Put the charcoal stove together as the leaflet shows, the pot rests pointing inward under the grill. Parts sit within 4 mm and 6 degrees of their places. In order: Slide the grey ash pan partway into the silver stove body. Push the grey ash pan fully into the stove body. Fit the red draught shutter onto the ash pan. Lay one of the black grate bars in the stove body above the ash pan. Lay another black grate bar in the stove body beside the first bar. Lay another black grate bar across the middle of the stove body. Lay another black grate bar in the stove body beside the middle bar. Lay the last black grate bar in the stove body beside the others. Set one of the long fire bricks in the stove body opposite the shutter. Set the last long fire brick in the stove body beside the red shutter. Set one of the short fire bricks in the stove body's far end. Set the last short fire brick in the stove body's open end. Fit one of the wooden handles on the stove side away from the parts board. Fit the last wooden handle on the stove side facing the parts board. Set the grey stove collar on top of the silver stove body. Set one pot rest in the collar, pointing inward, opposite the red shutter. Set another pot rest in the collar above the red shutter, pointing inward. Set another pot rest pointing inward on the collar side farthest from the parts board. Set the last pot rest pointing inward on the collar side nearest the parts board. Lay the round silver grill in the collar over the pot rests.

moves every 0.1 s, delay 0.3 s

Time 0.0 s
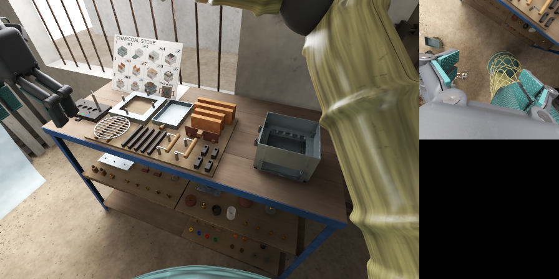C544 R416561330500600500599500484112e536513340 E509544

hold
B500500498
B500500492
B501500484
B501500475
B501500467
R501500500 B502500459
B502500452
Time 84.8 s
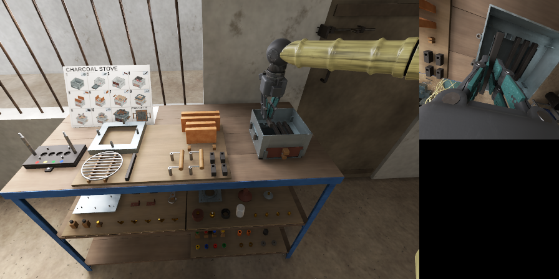C540 R559616429501600499600499506012e634539337 E491539

R500513500
R499505499
hold
hold
hold
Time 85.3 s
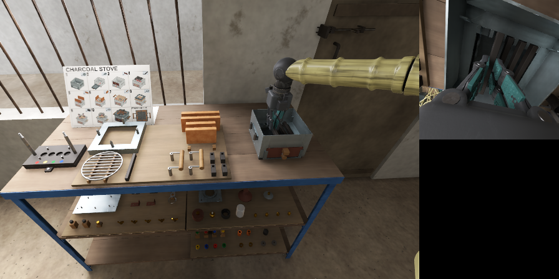C540 R565629431501600499600499506012e635544337 E491539

hold
hold
R498498500
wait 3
R500501499
R500503499
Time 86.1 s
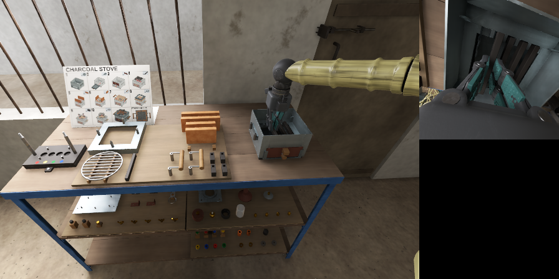C540 R565628431501600499600499506012e635543338 E491539

R500505500
R500505500
R500506499
R500507499
R500507499
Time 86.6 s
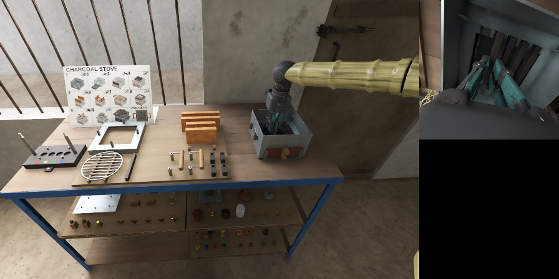C540 R565631431501600499600499506012e635544338 E491539

R499506500
R499503500
hold
hold
hold
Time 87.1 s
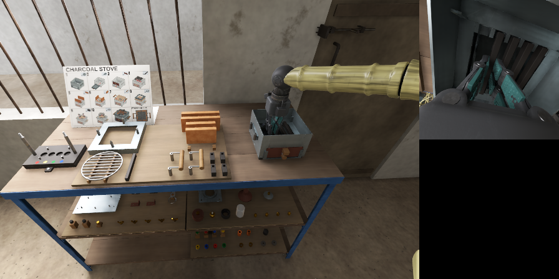C540 R565634431501600500600499506012e635545338 E491539

hold
R499499500
hold
R499499500500500500510
R500499499500500500504
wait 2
R499497500
R499490500
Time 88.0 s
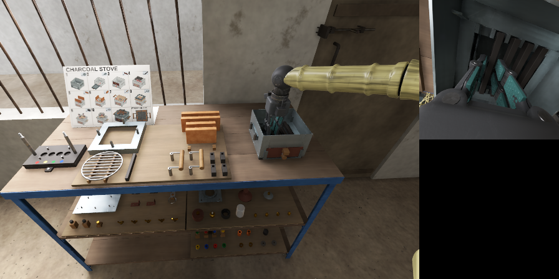C540 R565634431501600500600499506016e635545338 E491539

R499481500
R498472499
R494466498e499489496
R483462495e495487499
R470465492e489484503
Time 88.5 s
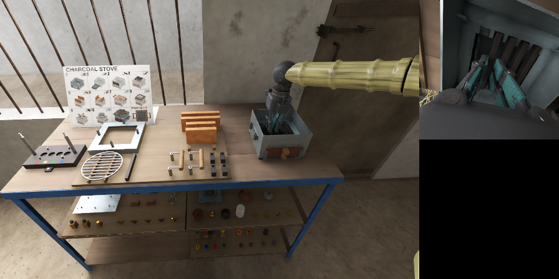C540 R565627431501600500600499506016e635542337 E491539

R455476489e481483509
R445489485e475486514
R438499483e472489517
R436504483e468491520
R435508483e465492521
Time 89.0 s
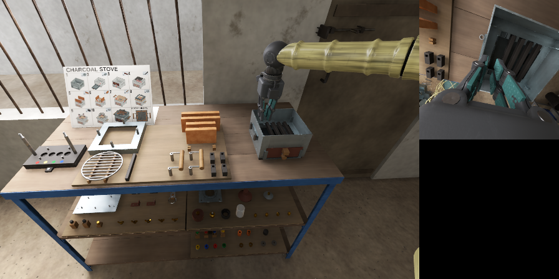C540 R547613426501600500600499506016e628534340 E491539

R435509483e462493521
R435509482e460493520
R435509482e458495520
R435510483e457496519
R435510483e455497518
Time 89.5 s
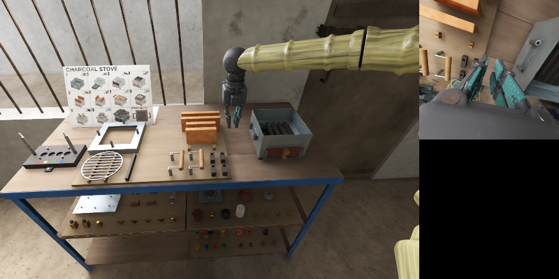C540 R512616417502600500600498506016e608529351 E491539

R435510483500500501500e452498517
R435510483e450500516
R436510483e449501514
R436509483e448502512
R436509483500500501500e446504510
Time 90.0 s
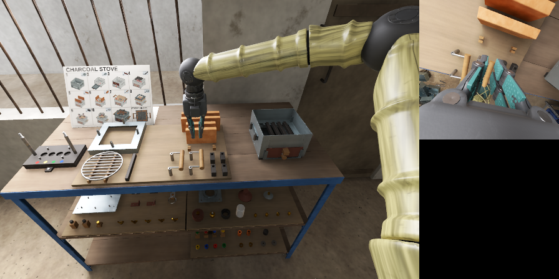C540 R478622408502600500600498506016e582528361 E491539

R436510482e445505508
R436510483e444507506
R437509483e444509504
R440509484e446510501
R448512486500500501500e453511500
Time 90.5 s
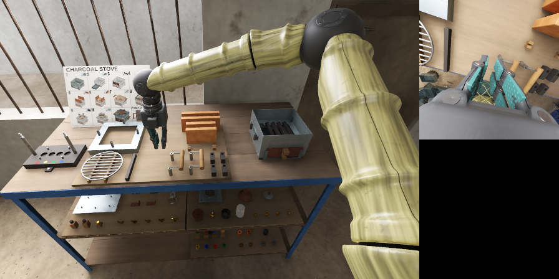C540 R444628399501600500600499506016e552530366 E491539

R463518490e465513501
R478521494e478513502
R491518498
R498512500
hold
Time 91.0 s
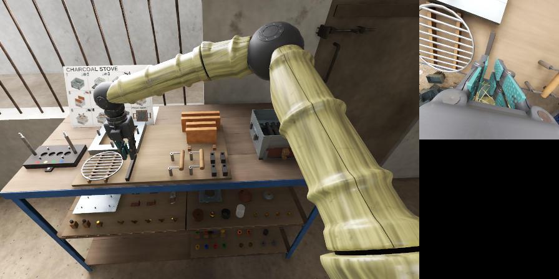C540 R421634393501600499600499506016e531535366 E491539

hold
hold
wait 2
R501500500
hold
R501500500
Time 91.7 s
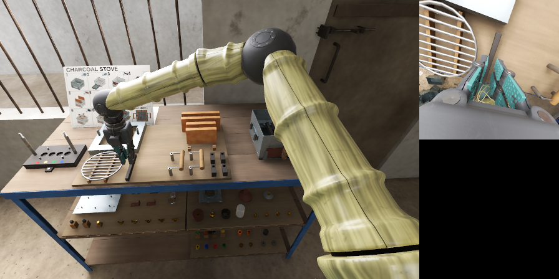C540 R419639392501600500600499506016e528538367 E491539

hold
hold
R500505499500500500503
R499511499
R499517500500500499500
R499519500e495512503
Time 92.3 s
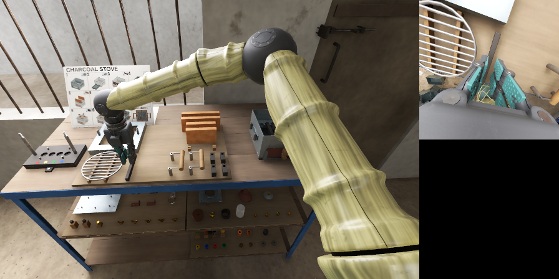C540 R420639392501600500600499506017e529538367 E491539

R499516500
R500511500
hold
hold
hold
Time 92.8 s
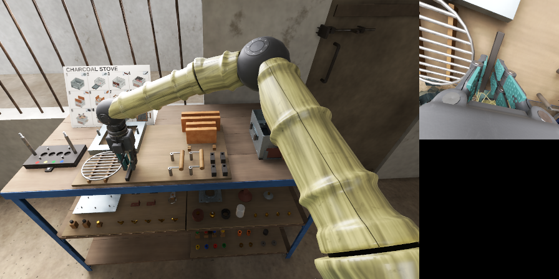C540 R419648392501600499600499506019e526543368 E491539

hold
R500500500500500500481
R500500500
hold
hold
hold
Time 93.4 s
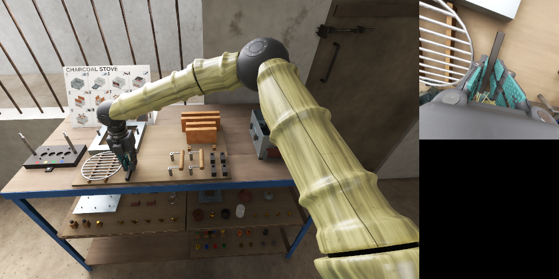C540 R419648392501600500600499506012e526543368 E491539

hold
R500492500
R500483500
R501473500e506487497
R503467500e509485496
R510467502e515484497
R520471505e522485498
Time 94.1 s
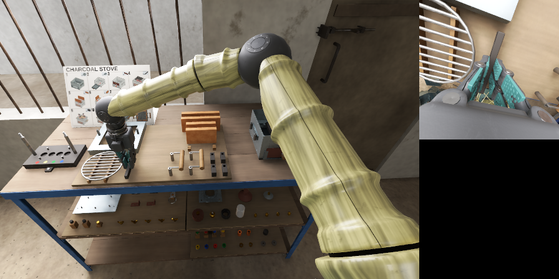C540 R420642392501600500600499506012e528539367 E491539

R532479509e532487499
R542486512e539490500
R553489514e548490499
R560489516e554491497
R564488517e557493495
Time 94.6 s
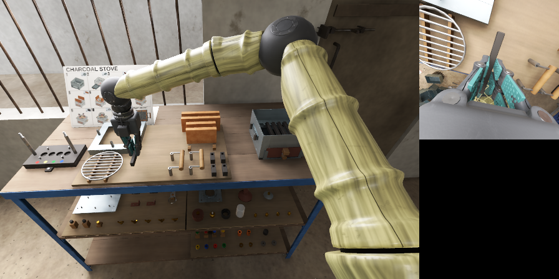C540 R432629396501600500600499506012e542532366 E491539

R565488517e557494493
R564489517e556496491
R564488518e554496488
R564488518e552498486
R564488518e551500485
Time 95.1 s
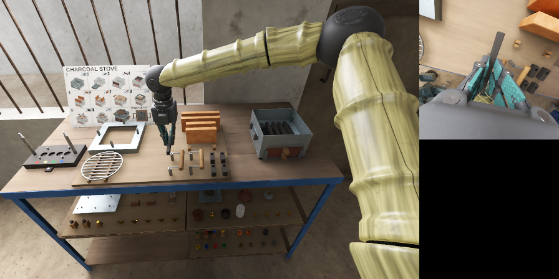C540 R466623405501600500600499506012e572528363 E491539

R564488517e550501483
R564488517e548502482
R565488518e545503481
R564487518e543504480
R564488518e540505480
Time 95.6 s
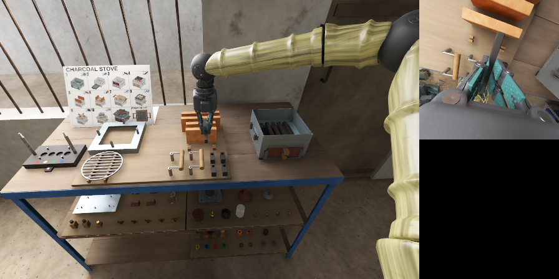C540 R500617414501600499600499506012e600528355 E491539

R564489517e537506480
R563489517e534506480
R560490517e530507482
R551494515e524507485
R542502512e518508489
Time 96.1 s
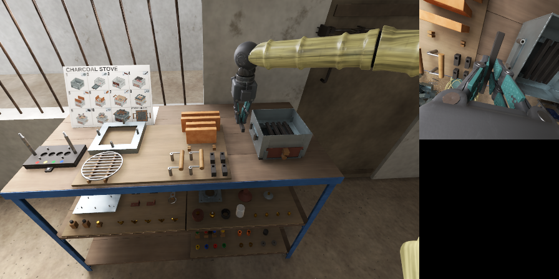C540 R531612422501600499600500506012e618531346 E491539

R533517509e514512494
R526530507e511515498
R516536505e506516502
R508533502
R502524500
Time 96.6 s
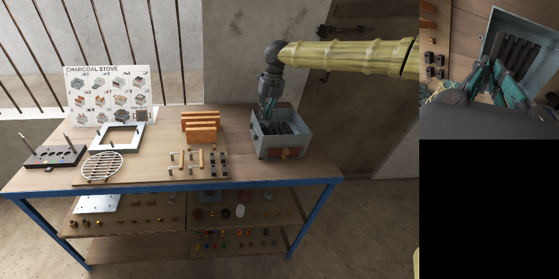C540 R556617429501600499600499506012e631538339 E491539

R499513499
R498505499
hold
R500499500
hold
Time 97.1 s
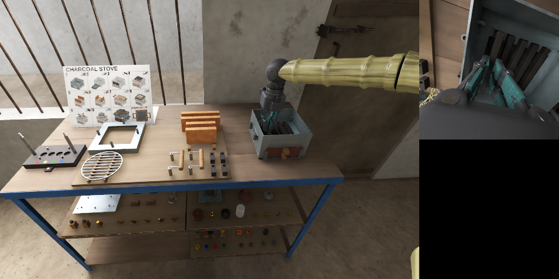C540 R558629430501600499600499506012e632542340 E491539

hold
hold
R499499499
R498499499
hold
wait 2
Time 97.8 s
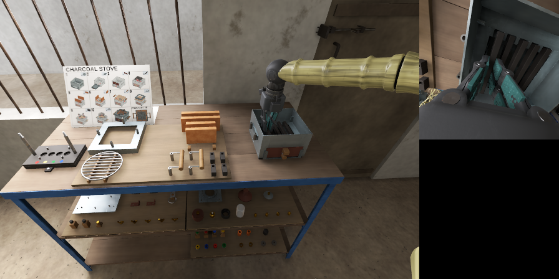C540 R558629430501600499600499506012e632542340 E491539

R500501500
R500504500
R500507500499500501500
R499508500
R499508500
R499507500e501504501
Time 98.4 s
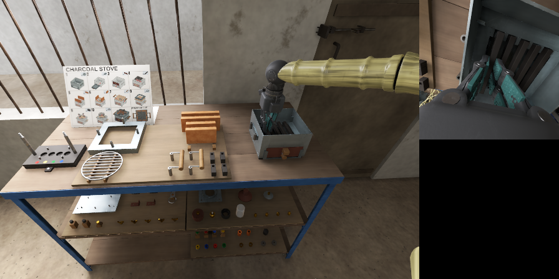C540 R558630430501600499600499506012e631542340 E491539

R500504500e501504501
Re501502500
hold
hold
R499500499500501499510
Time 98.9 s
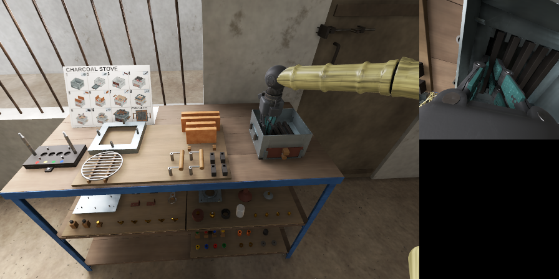C540 R558634430500600498600500506012e632544341 E491539

R499500499500500499504
hold
R500500500499500500500
R500499500
R500493500
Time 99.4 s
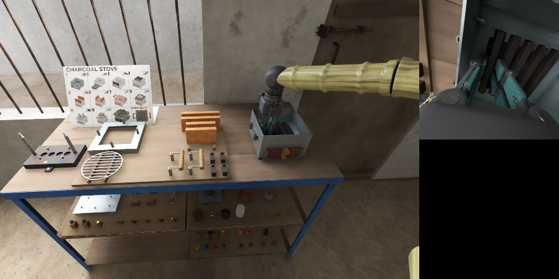C540 R558634430501600499600499506017e632544341 E491539

R499485500
R499475500
R498468500500499500500e501491495
R495463502500493500500e499491497
R489463505500487500500e493489501
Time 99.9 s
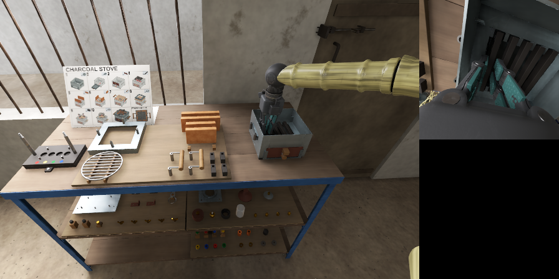C540 R558630430500600498600500506016e631541340 E491539

R477472510500480500500e482490511
R466484516500476499500e473495519
R459494521500473499500e466499525
R456499523500471500500e462502527
R454502522500470500500e461505526
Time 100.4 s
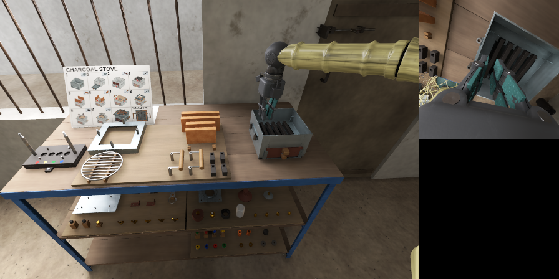C540 R551613434500600498596500529016e625537344 E491539

R454502522501470500500e460507525
R454503523501471500500e459508524
R454503523501471500500e458509523
R454504523501470500500e457510521
R455504523501470500500e455512520
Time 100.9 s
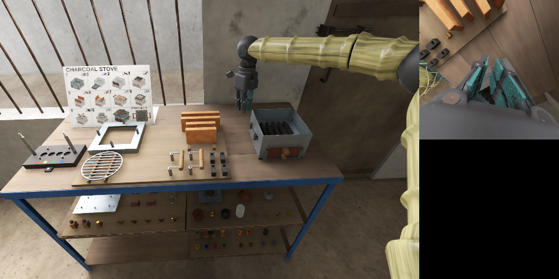C540 R528613446502600498567500574016e603540358 E491539

R455504523501471501500e455513518
R455504523501472501500e452513517
R455505522501475500500e450514515
R457507521501480500500e449516514
R466513517501489500500
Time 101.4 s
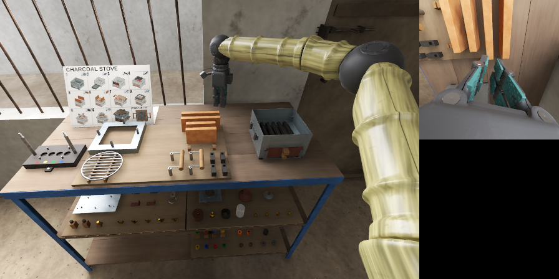C540 R504615458501600499519501598016e578546368 E491539

R478519512501496500500
R490518506
R497513502
R500506500
hold
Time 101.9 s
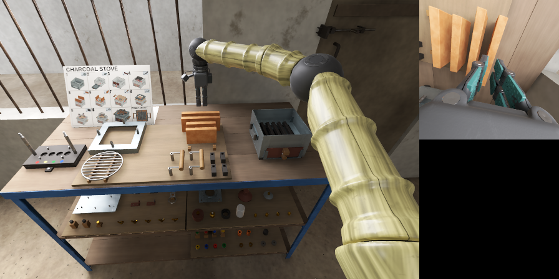C540 R487621467502600499494501600016e560553373 E491539

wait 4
R500499500
hold
hold
hold
R500505498500500500514
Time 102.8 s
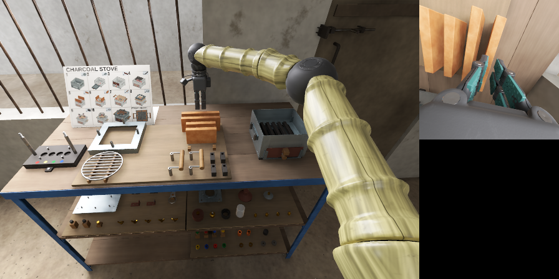C540 R486624467501600500494500600016e559555373 E491539

R500511497
R499518497
R499521498500500501500e504512502
R499518498e503512503
R500511500
R500504500500500500500
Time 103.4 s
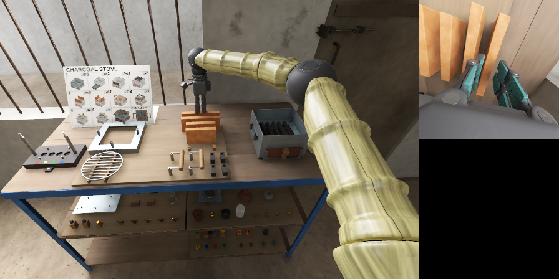C540 R486631466501600500494501600030e561557374 E491539

hold
hold
hold
R500500500500500500470
hold
hold
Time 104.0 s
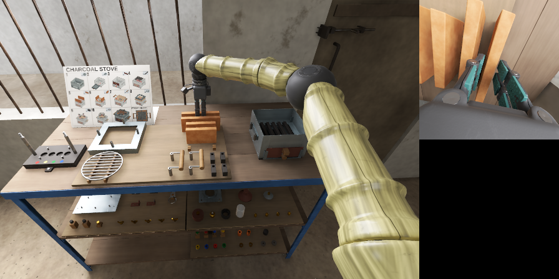C540 R486634466501600499494501600030e561559374 E491539

hold
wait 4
R500492499
R500483499
R500471500
R501462499e500485498
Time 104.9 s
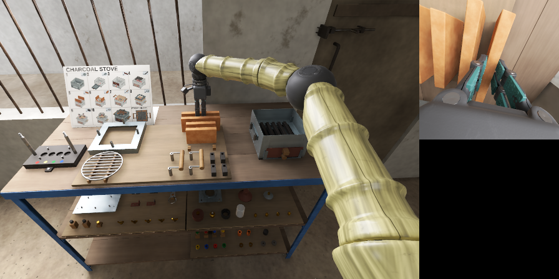C540 R486634466501600499494501600020e561559374 E491539

R506457498
R515456497
R531455495
R545457492e540479489
R556465490e549484487
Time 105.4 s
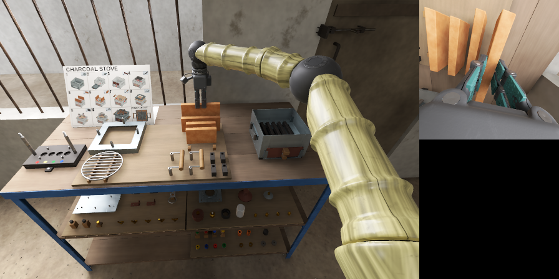C540 R487620466501600499494501600020e562552372 E491539

R561473489e551486485
R563479489499499500500e551489482
R564482488e550492481
R565485488e549495480
R565489488e547497479
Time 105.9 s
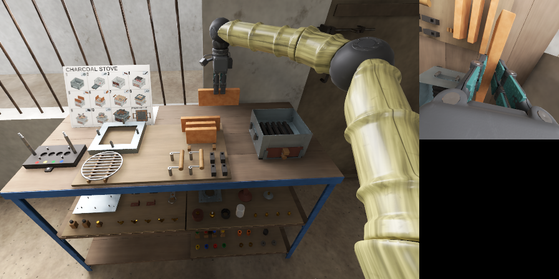C540 R514600461501600500494501600020e588541364 E491539

R566491489e545499478
R565492489e542500478
R559493489500500499500e537502479
R551497490e531504482
R536508493
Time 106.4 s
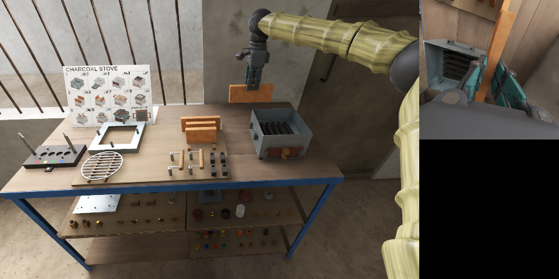C540 R549594455500600499493501600020e614539352 E491539

R522517495
R509518497
R503511499
R499504499
hold
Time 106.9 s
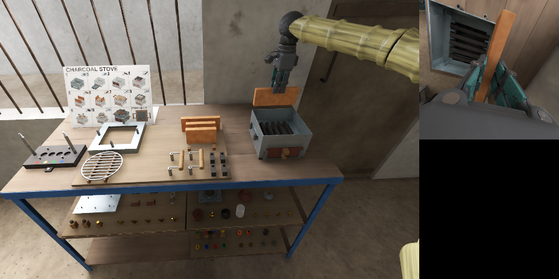C540 R570599452501600499494501600020e625543345 E491539

hold
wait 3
R498497499
hold
R498497499
hold
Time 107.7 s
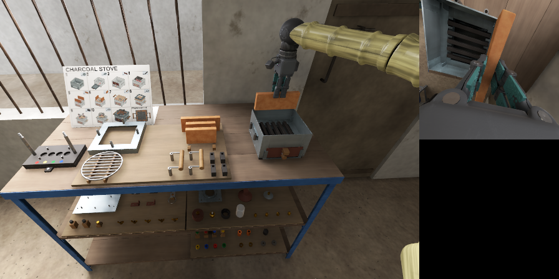C540 R570601452501600499494501600020e625543345 E491539

hold
R499498499
R500500499
R501502498500501501500
R500503498
R500503499
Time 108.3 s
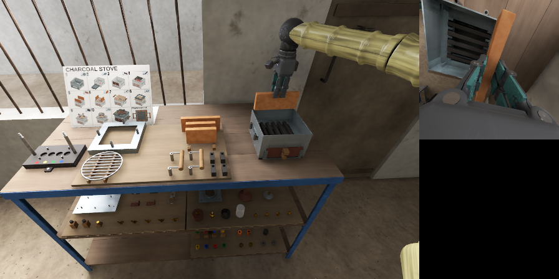C540 R570601452501600499494501600020e625543345 E491539

R499503500
R499503500
R499503499
R500503499
R500503500e501506502
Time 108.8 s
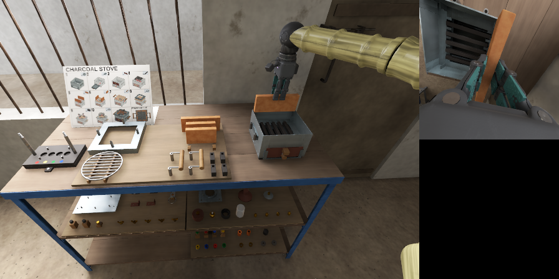C540 R570605451500600499494501600020e626544345 E491539

R499503500
R499504500
R499504500
R499503500
R499503500
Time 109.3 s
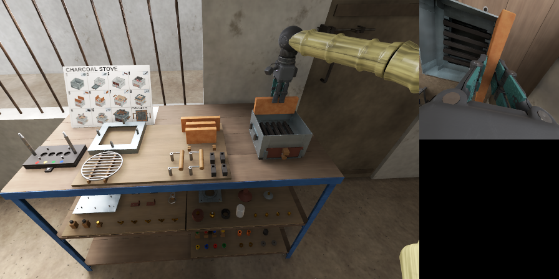C540 R570608452500600499494501600020e626547346 E491539

R500503500
R500503499
R499503499
R499503499
R499503499
